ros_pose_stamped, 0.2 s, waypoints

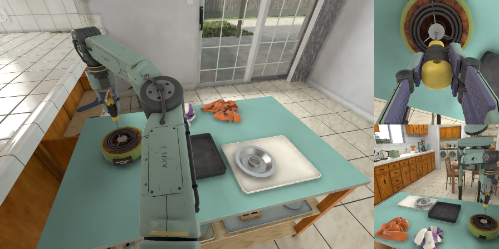R 879 39 260, 0 0 -100, 20 -98 0, 31. Base. Head -22 40. Camera 235 -32 642, 71 -29 -64, -37 -93 0
pose: {position: {x: 0.8788, y: 0.0386, z: 0.2603}, orientation: {x: -0.995, y: -0.102, z: 0.001, w: 0.002}}
gripper: {position: 0.0310}
base: {forward: 0.0000, left: 0.0000, turn_left: 0.000}
head: {pan: -0.383, tilt: 0.698}

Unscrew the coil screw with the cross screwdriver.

pose: {position: {x: 0.8779, y: 0.0390, z: 0.2603}, orientation: {x: -0.989, y: 0.150, z: 0.000, w: 0.002}}
gripper: {position: 0.0000}
base: {forward: -0.0002, left: -0.0001, turn_left: 0.000}
